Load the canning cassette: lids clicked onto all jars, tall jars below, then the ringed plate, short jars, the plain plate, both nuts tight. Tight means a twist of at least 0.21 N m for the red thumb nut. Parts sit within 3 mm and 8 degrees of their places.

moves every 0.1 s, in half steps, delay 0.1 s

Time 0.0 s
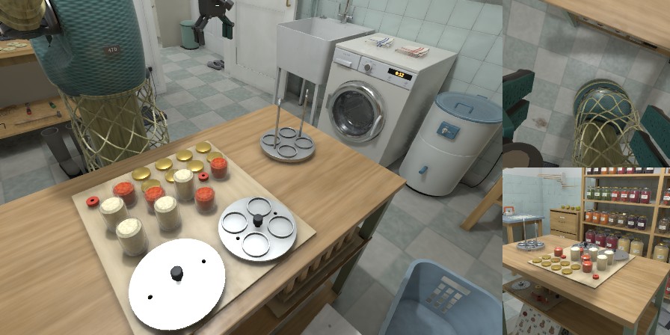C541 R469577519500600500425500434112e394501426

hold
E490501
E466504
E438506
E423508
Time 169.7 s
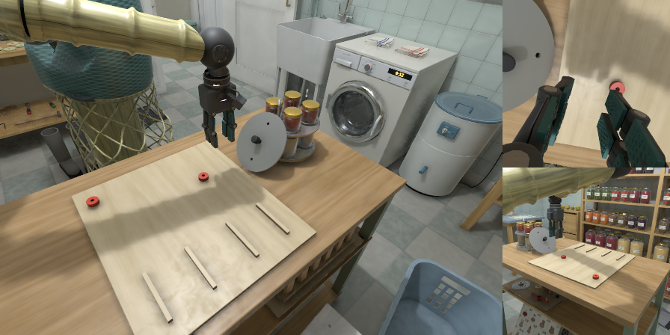C541 R478612405500600500418500443040e365524370

R452576467
R470568480
R488548493
R496526499
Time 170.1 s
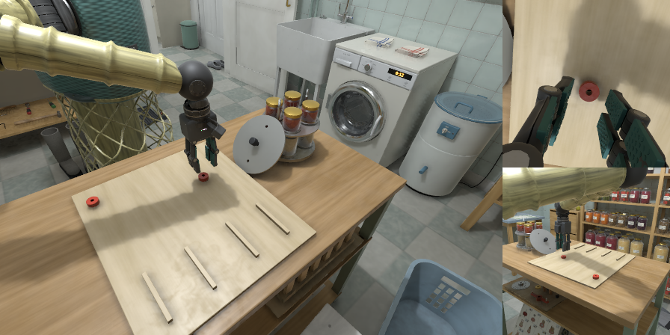C541 R469627398500600500418500443040e360530367

R499508502
hold
hold
R502514501
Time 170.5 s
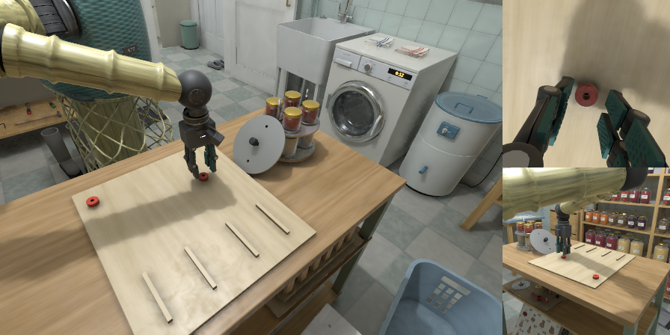C541 R469629398500600500418500443040e360530367

R502528501
R500532500
R500526500
R499516502
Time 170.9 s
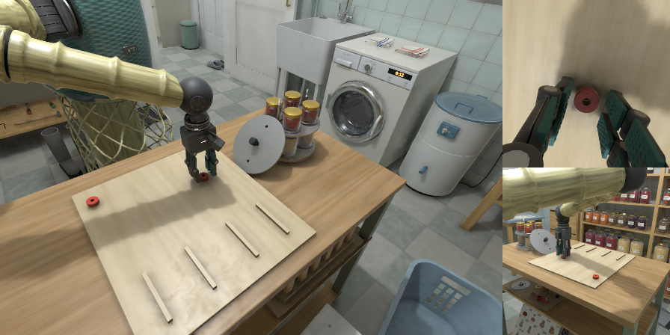C541 R469634398500600500418500443040e362533367

hold
hold
R502498501
R502498501500500500480
hold
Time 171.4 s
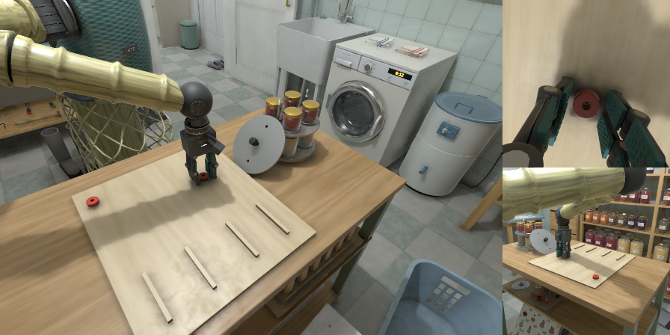C541 R469636398500600500418500443040e362533367

R500500500
hold
R500496500
R500476500
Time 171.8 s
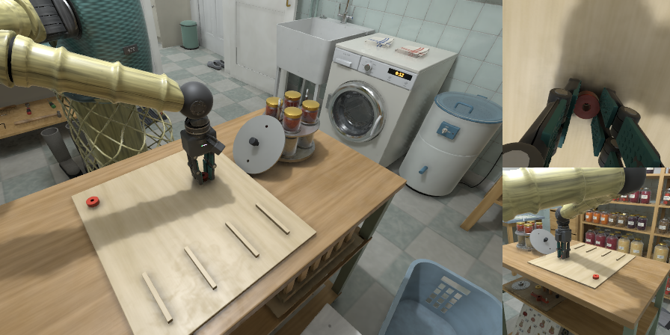C541 R469636398500600500418500443025e362533367

R500450503
R500422503
R500402503
R500394500
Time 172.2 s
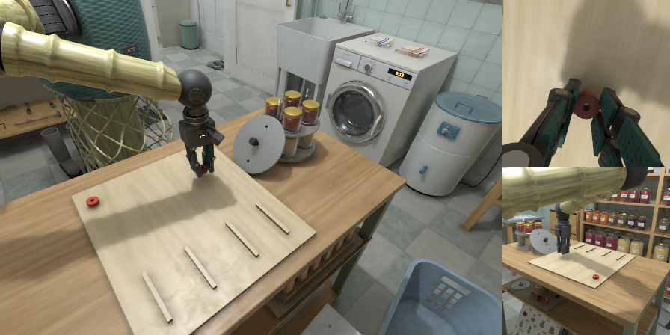C541 R469623398500600500418500443025e358526368

R503394503
R517396511502496501500
R533404523500490500500
R553422537499482502500
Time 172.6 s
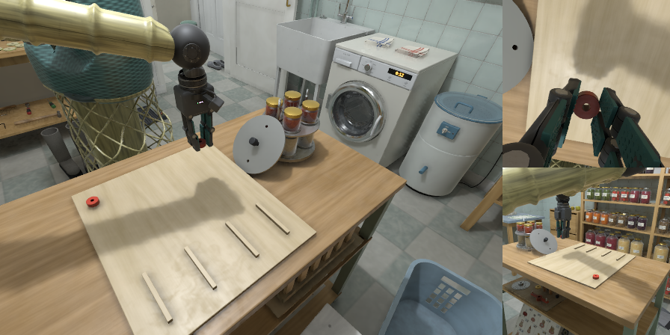C541 R471600400500600500419501441025e358517371

R569442548499476502500
R581462555500474500500
R587476558500472500500
R588484560500472500500
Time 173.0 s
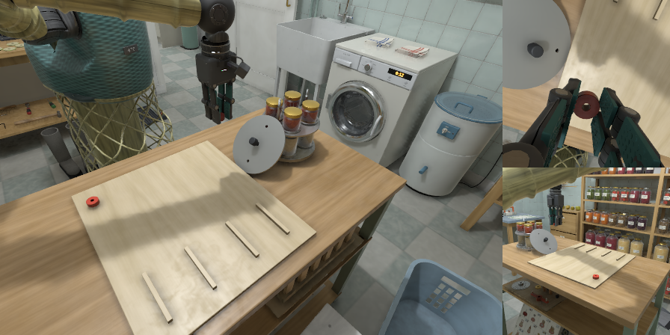C541 R487589410499600500431500428025e376512378

R588484560500472497500
R588484560500472497500
R586484559501470498500
R588486560500470500500
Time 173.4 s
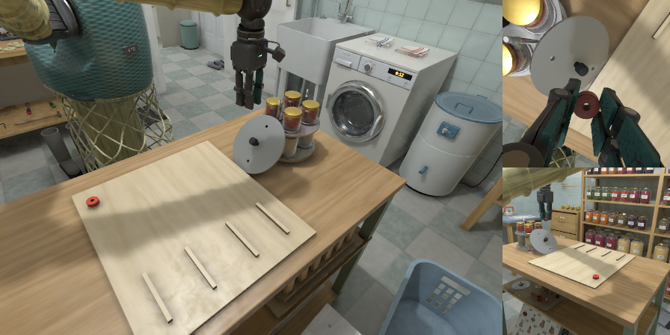C541 R506585423499600500448500414025e395512388

R589484559498472499500
R588484560500472497500
R588484560500472497500
R586486559500472497500
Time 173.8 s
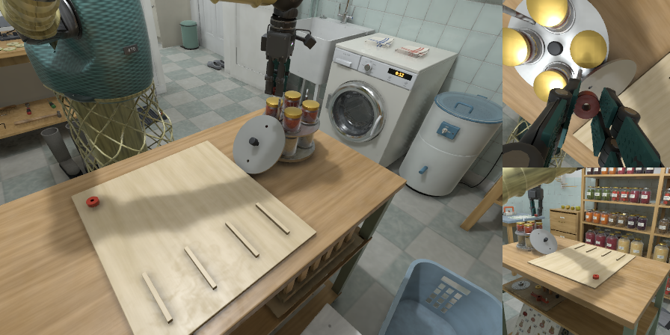C541 R525582436499600501468500405025e414515401

R586486559498472499500
R587486558498472499500
R583492557500472497500
R565506544500478497500
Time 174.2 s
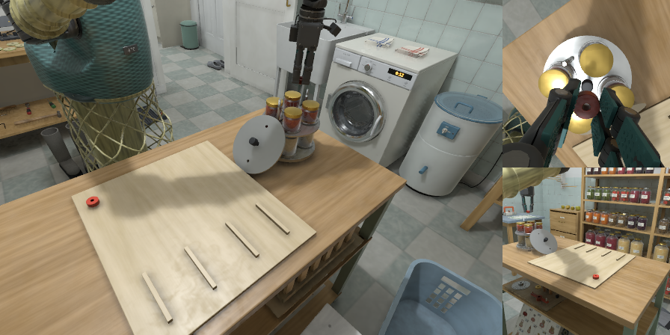C541 R544579449499600501489501401025e431519418

R542514528498486499500
R519510511
hold
R498498499500500497500
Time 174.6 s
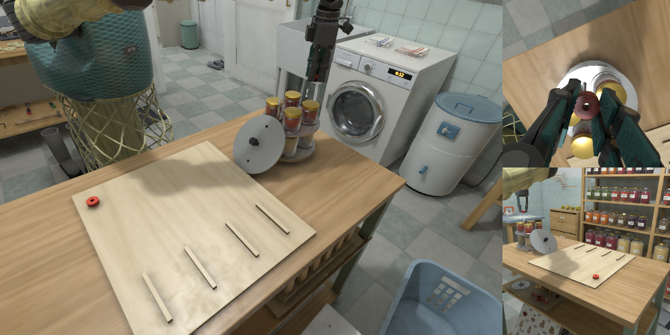C541 R552581454499600500498500400025e436521424

hold
hold
hold
hold
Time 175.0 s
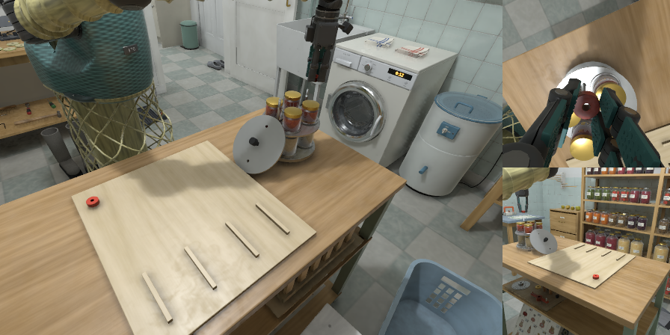C541 R552581454500600500499500400025e436521423

R498500499
hold
hold
hold
R489510501
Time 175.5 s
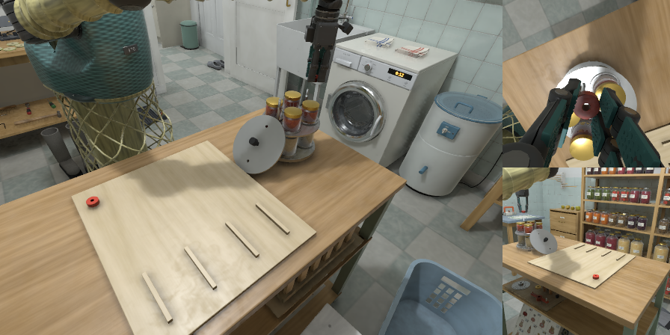C541 R552581454500600500499500400025e435521423

R479520500
R480526499
R489526501
R496518502
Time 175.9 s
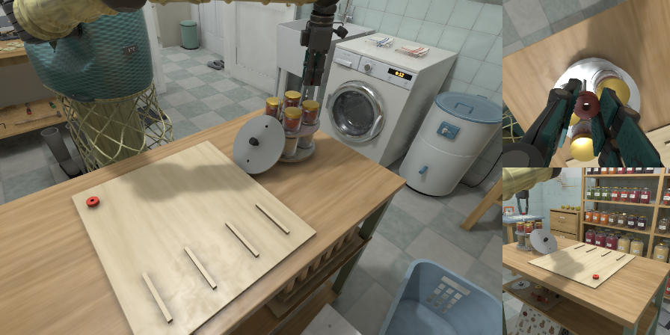C541 R548585454500600500498500400025e433523419

hold
hold
hold
hold
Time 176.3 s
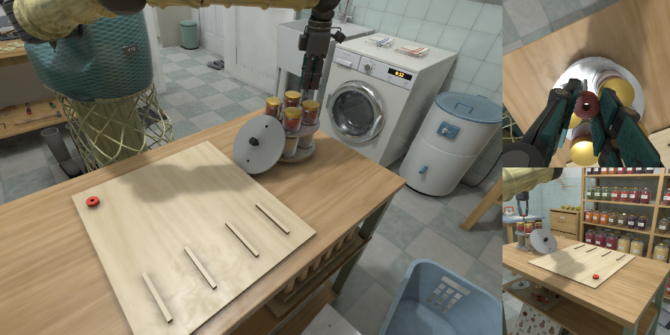C541 R548587454500600500498500400025e433523419

R500502500
R499506502
R499510502
R500510500
